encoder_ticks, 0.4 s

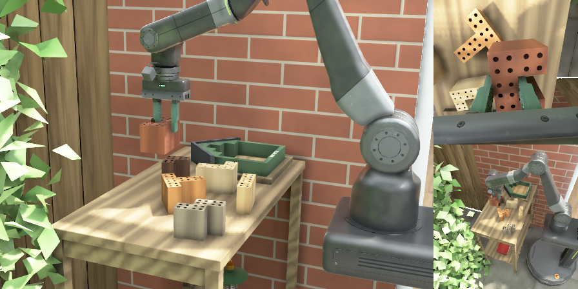R joints -2 37 75 0 68 90, 599 -48 188, 0 1 -100, 100 3 0, 32. Torso joints 461. Base. Camera 30 1202 525, 32 -91 -27, -94 -33 1
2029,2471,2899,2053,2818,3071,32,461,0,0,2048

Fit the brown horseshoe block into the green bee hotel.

2154,2451,2933,2048,2804,2962,0,461,0,0,2048
